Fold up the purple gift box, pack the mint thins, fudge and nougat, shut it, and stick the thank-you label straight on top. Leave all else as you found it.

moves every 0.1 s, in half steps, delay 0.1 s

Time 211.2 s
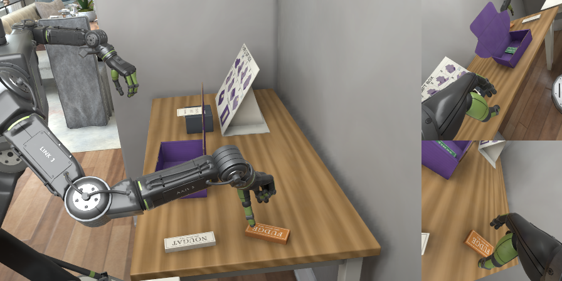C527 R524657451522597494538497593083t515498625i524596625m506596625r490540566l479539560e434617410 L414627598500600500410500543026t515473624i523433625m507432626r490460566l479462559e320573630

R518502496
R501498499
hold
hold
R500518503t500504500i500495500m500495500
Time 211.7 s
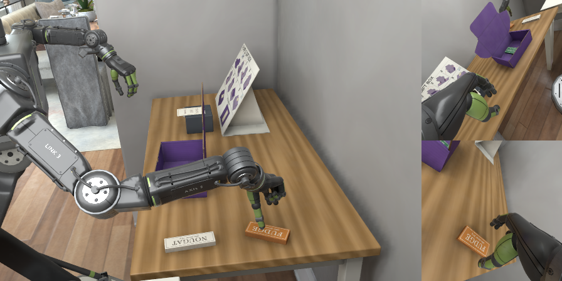C527 R528658450523597493539497592083t515498625i524596625m506596625r490540566l479539560e438616414 L414627598500600500410500543026t515473624i523433625m507432626r490460566l479462559e319573630

R500538506
R499552504t500504500i500495500m500495500
R497552500t500504500i500495500m500495500
R497542500t500504500i500495500m500495500
R499526499t500504500i500495500m500495500
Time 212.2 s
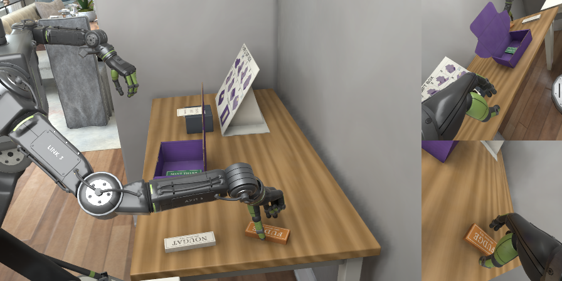C527 R528669451523597493539497592070t515503625i524589625m506589625r490540566l479539560e437619418 L414627598500600500410500543026t515473624i523433625m507432626r490460566l479462559e320573630

R499514499t500504500i500495500m500495500
R497510500t500504500i500495500m500495500
Rt500504500i500495500m500495500
Rt500504500i500495500m500495500
Rt500504500i500495500m500495500
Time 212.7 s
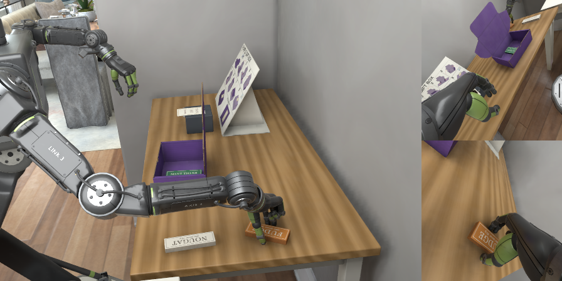C527 R528673451523597493539497592057t515509625i524581625m506581625r490540566l479539560e437620419 L414627598500600500410500543026t515473624i523433625m507432626r490460566l479462559e320573630

Rt500504500i500495500m500495500
Rt500504500i500495500m500495500
Rt500504500i500495500m500495500
Rt500504500i500495500m500495500
Rt500505500i500495500m500495500
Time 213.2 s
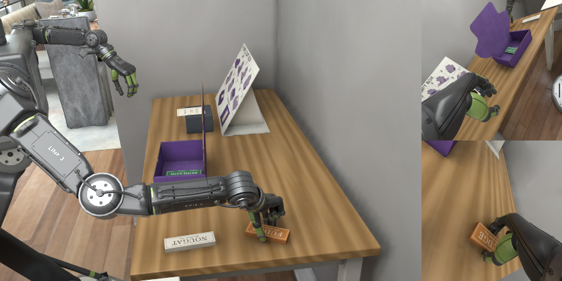C527 R528673451523597493539497592043t515515625i524574625m506574625r490540566l479539560e437620419 L414627598500600500410500543026t515473624i523433625m507432626r490460566l479462559e320573630

Rt500501500i500499500m500499500
Rt500508499i499497499m500497499r500500499l500500499
Rt501516497i499494498m500494497r500500497l501500497
Rt501522496i499490498m500491497
Rt501520496r500500497
Rt501521496i499489498m500489497r500500497l501500498
Rl501500498
Rr500500497l500500498
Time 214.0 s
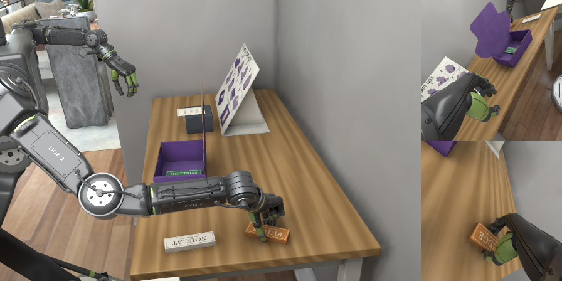C527 R528673451523597493539497592039t515517624i524572625m507572625r490540561l479539556e437620419 L414627598500600500410500543026t515473624i523433625m507432626r490460566l479462559e320573630

Rm499490497r500500497l500500498
hold
Rt502521496r500501498l500501498
hold
R497496500
Rr500501499l500501499
R499496499
hold
Rr499501499l500501499
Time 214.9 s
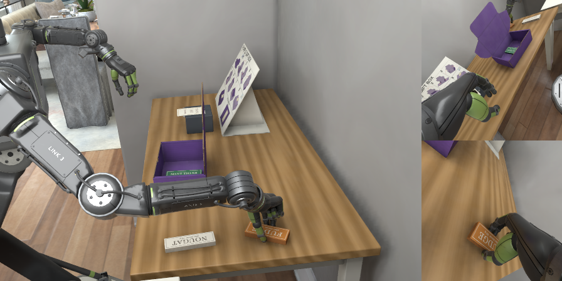C527 R528673451523597493539497592039t515517624i524572625m506572625r490541557l478541552e437620419 L414627598500600500410500543026t515473624i523433625m507432626r490460566l479462559e319573630

R497492500
R497486500
R499474499
R499462499
R493442501
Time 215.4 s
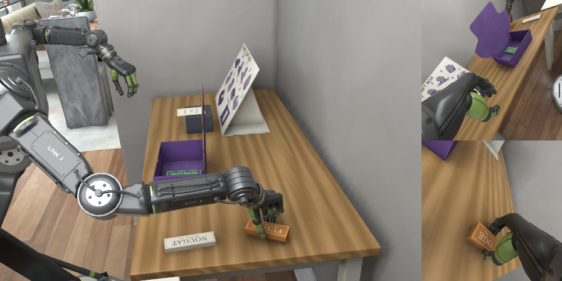C527 R528669451523597493539497592039t515517624i524572625m506572625r490542556l478542551e437620418 L414627598500600500410500543026t515473624i523433625m507432626r490460566l479462559e319573630

R482420504500498500500
R456424509500494500500
R425450514500492500500
R403474521501492501500
R396482522501490501500
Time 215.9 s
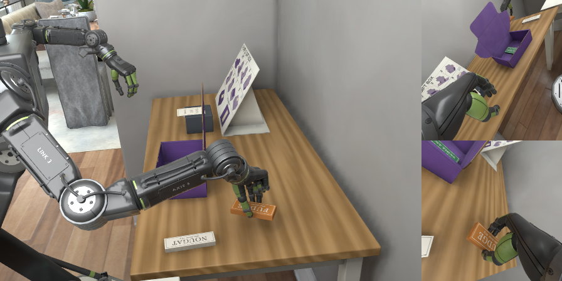C527 R517653453524597494535498594038t515517624i524572625m506570625r490542556l478542551e432618408 L414627598500600500410500543026t515473624i523433625m507432626r490460566l479462559e319573630

R396484522501490501500
R396486522501490501500
R396486522501490501500
R396486522501490501500
R396484522501488501500
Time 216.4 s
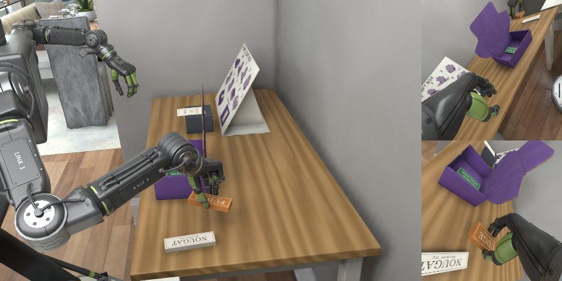C527 R489650459525597496526497596038t515518624i524572625m506570625r490542556l478542551e416616394 L414627598500600500410500543026t515473624i523433625m507432626r490460566l479462559e320573630

R398484524501488501500
R414488541500490500500
R441492568500490500500
R467496590501488501500i499488497m500493498r500501499e536550552
R490498602501488501500e554562576
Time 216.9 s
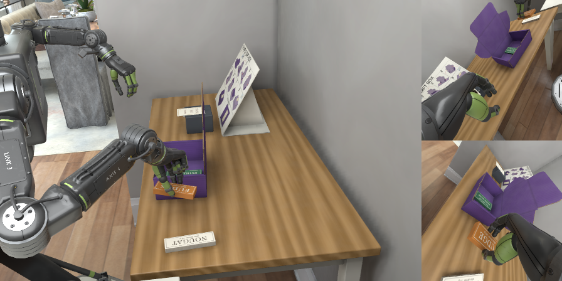C527 R468647472525597499516497599038t515518624i524572625m506570625r490542556l478542551e409614388 L413627598500600500410500543026t515473624i523433625m507432626r490460566l479462559e320573630

R501498605500490500500e559558587
R502498603500490500500
R501498605500490500500
R501498605500490500500
R501498602501490499500
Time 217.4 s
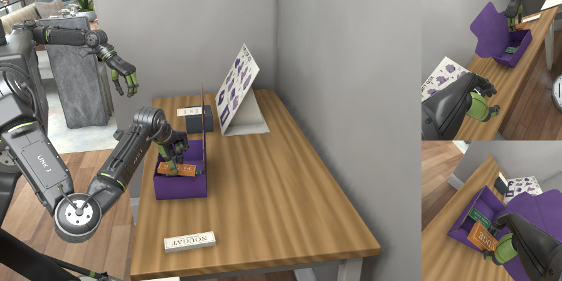C527 R468647500524597501507498600038t515518624i525572625m506570625r490543556l478542551e424628411 L414627598500600500410500543026t515473624i523433625m507432626r490460566l479462559e320573630

R501498599503490500500
R501498591503490500500
R500498575501492499500
R499498548
R498498518
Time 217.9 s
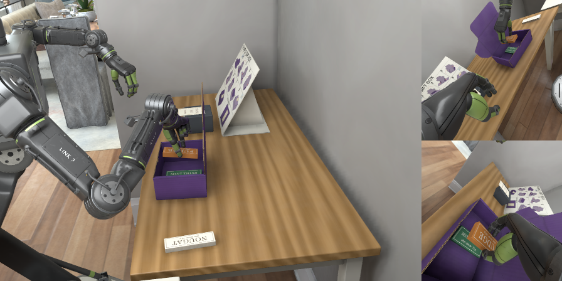C527 R468648525524597503498497600038t515518624i525572625m506570625r490543556l478542551e433631434 L414627599500600500410500543026t515473624i523433625m507432626r490460566l479462559e320573630

hold
R499496496
hold
R499516499
R499548499
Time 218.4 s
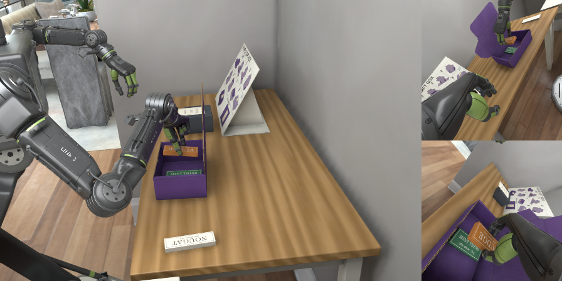C527 R468648526524597503499497600038t515518624i525572625m506570625r490543556l478542551e434632437 L414627598500600500410501543026t515473624i523433625m507432626r490460566l479462559e320573630

R499568496
R499570496500498500500
R497562497
R497550497
R499530499e483512503
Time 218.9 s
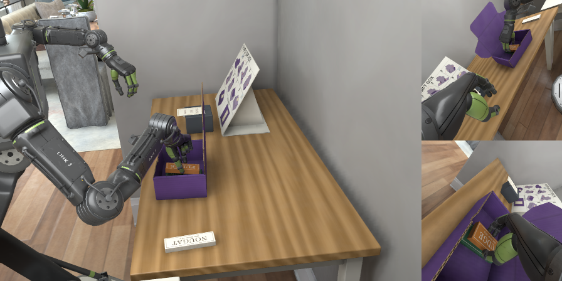C527 R468665526524597503498497600038t515517624i525572625m506570625r490543556l478542551e428636435 L414627599500600500410500543026t515473624i523433625m507432626r490460566l479462559e320573630

R499514499
R499508496m500495500
hold
hold
R501498499500500500500
hold
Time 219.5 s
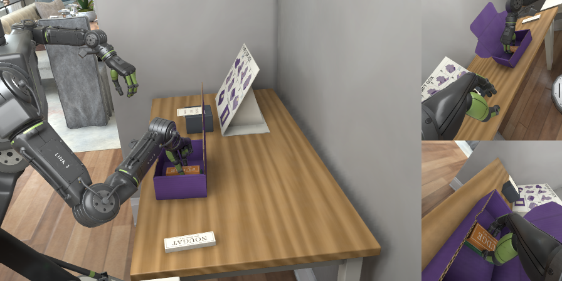C527 R468667526525597504498496600038t515517624i524571625m506569624r490543556l478542551e426637435 L414627599500600500410501543026t515473624i523433625m507432626r490460566l479462559e320573630

hold
hold
hold
R500498497500500500500
hold
hold
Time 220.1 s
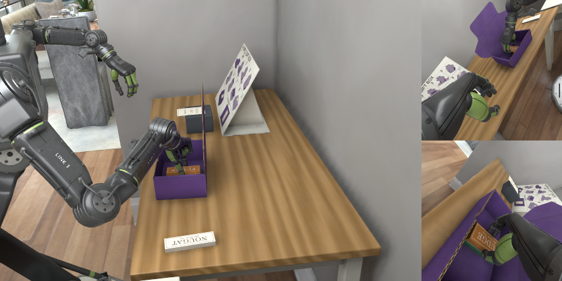C527 R469666526525597505498496600038t515517624i525572625m506569625r490543556l478542551e426637435 L414627599500600500410501543026t515473624i523433625m507432626r490460566l479462559e320573630

hold
R499498499
hold
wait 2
Rt503519496
R499504496t501509499i499495499m500498499
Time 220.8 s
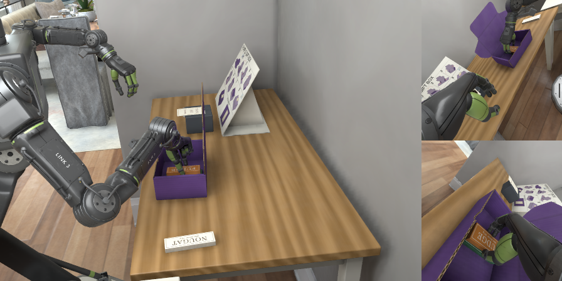C527 R469666526525597505498496600038t515517624i524572625m506570625r490543556l478542551e426637435 L414627599500600500410501543026t515473624i523433625m507432626r490460566l479462559e320573630

R497508494499500501500t500499500i500501500m500501500
R497510494497502503500t500497500i500503500m500503500
Rt500496500i500504500m500505501
Rt500488500i500513500m500517501r500499502l500499501
Rt500481499i500519500m500527500r500498506l501498505
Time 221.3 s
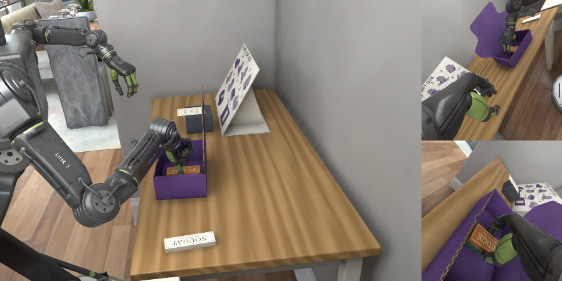C527 R468667526524597504499497600046t515513625i524576625m506574625r490543556l478542551e426637435 L414627599500600500410501543026t515473624i523433625m507432626r490460566l479462559e320573630

Rt500487500m500521500r500499504l500498503
Rt500495500i499508500m500509500r500499507l501498506
Rm500499500
Rr500499505l501499504
Rt500501500r500500502
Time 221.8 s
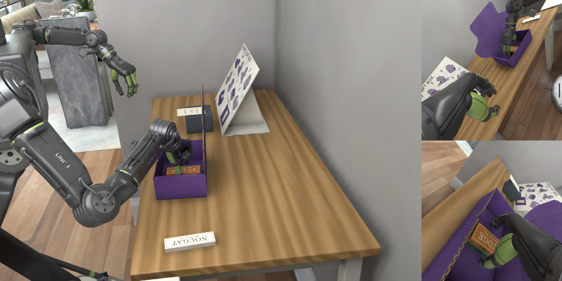C527 R468668526524597503499497600079t515500625i524593626m506595625r490541564l479539558e426637435 L414627599500600500410501543026t515473624i523433625m507432626r490460566l479462559e320573630

Rl500500501
R499492499r500500501
R499484499
R500454497
R501418496
R500408477499498501500
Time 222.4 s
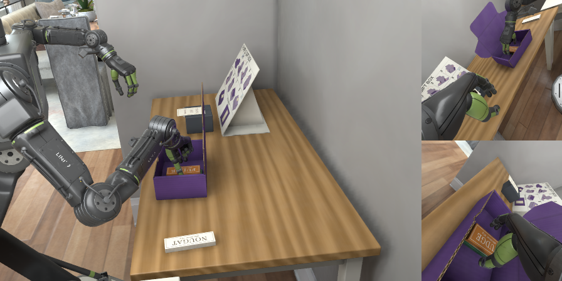C527 R468664526524597503499497600078t515500625i524593626m506594625r490540566l478539559e427636435 L414627599500600500410501543026t515473624i523433625m507432626r490460566l479462559e320573630

R498422449499496504500
R500450419498496507500
R503478400498496510500
R503496391498496510500
R502498390498496510500
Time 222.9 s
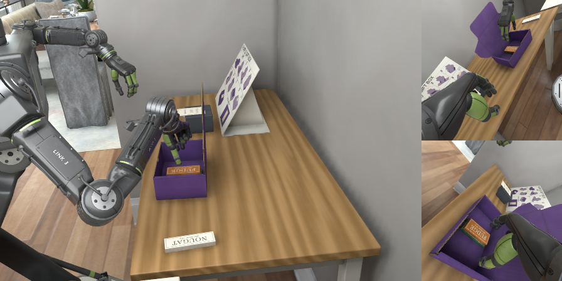C527 R468647511520598503496498600078t515500625i524593626m506594625r490540566l478539559e431629424 L414627599500600500410501543026t515473624i523433625m507432626r490460566l479462559e320573630

R501498391498494510500e469472422
R501496391498494510500
R505502393498496510500
R510508393497496511500
R517518394496494510500
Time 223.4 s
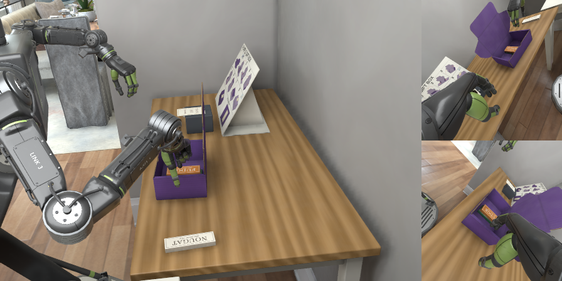C527 R469647482512599503491498600078t515500625i524593626m506594625r490540566l478539559e423621402 L414627598500600500410501543026t515473624i523433625m507432626r490460566l479462559e320573630

R524526399497494508500
R526530403498496510500
R526530403498496510500
R521528413497496508500
R518520430497496506500
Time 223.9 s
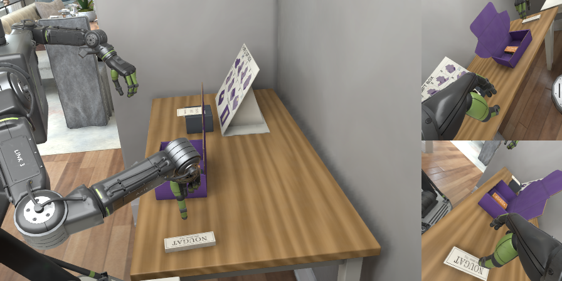C527 R475654455503600501487499599078t515500625i524593626m506594625r490540566l478539559e417613392 L414627598500600500410501543026t515473624i523433625m507432626r490460566l479462559e320573630

R509512458
R503504483
hold
hold
R497518503500498500500t500501500i500499500m500498500
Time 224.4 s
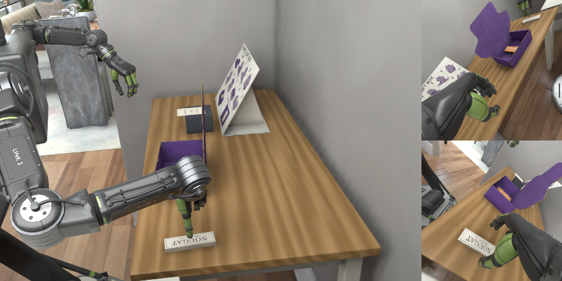C527 R478658444500600500485500599078t515500625i524593626m506594625r490540566l478539559e417612391 L414627598500600500410500543026t515473624i523433625m507432626r490460566l479462559e320573630

R496540504500496500500t500504500i500496500m500495500
R496554501m500495500
R497554500t500504500i500496500m500495500
R497542500t500504500i500496500m500495500
R497528500t500504500i500496500m500495500
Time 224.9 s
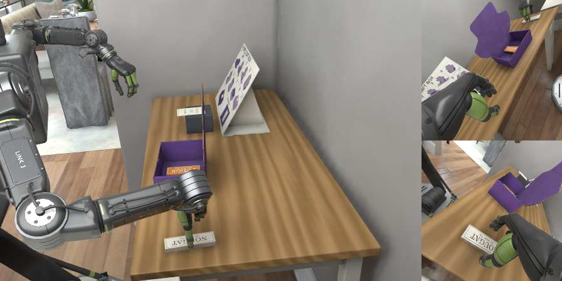C527 R477668445500600500483500599069t515504625i524589626m506589625r490540566l478539559e417616394 L414627598500600500410500543026t515473624i523433625m507432626r490460566l479462559e320573630

R499516499t500504500i500496500m500495500
R497510500t500504500i500496500m500495500
Rt500504500i500496500m500495500
Rt500504500i500496500m500495500
R500498500t500504500i500495500m500495500
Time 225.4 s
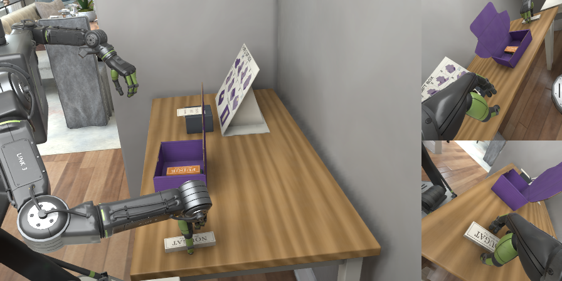C527 R477673445500600500483500599057t515510625i523583626m506581625r490540566l478539559e416618395 L414627598500600500410500543026t515473624i523433625m507432626r490460566l479462559e320573630

Rt500504500i500495500m500495500
Rt500504500i500495500m500495500
Rt500504500i500495500m500495500
Rt500504500i500495500m500495500
Rt500504500i500494500m500495500
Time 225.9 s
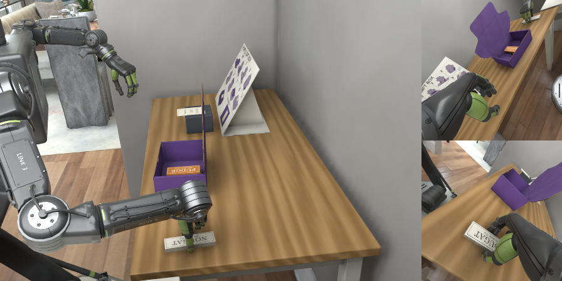C527 R477673445500600500483500599043t515516625i523576626m506573625r490540566l478539559e416618395 L414627598500600500410500543026t515473624i523433625m507432626r490460566l479462559e320573630

Rt500505500i500494500m500495500
Rt500501500i500494500m501500500
Rt500502500i500499500m500499500
R499498499t500509498i500497499m500496498r500500499
Rt501517497i499493498m499492497r500500497l501501498
Rt502522495i499490497m500489496
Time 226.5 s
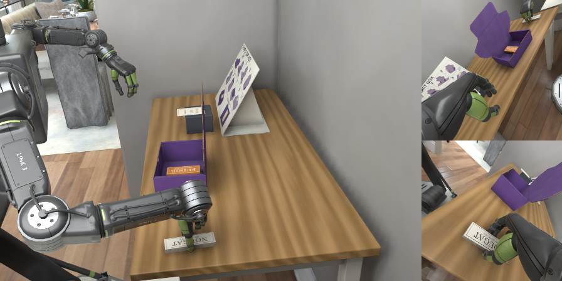C527 R477673445500600500483500599037t515518625i524570626m506570626r490540566l478539559e416618395 L414627598500600500410500543026t515473624i523433625m507432626r490460566l479462559e320573630

Rr500500497l501501497
Rt502521495i499489497r500500497
Rl500500498
Rm499489497r500500497l500500498
hold
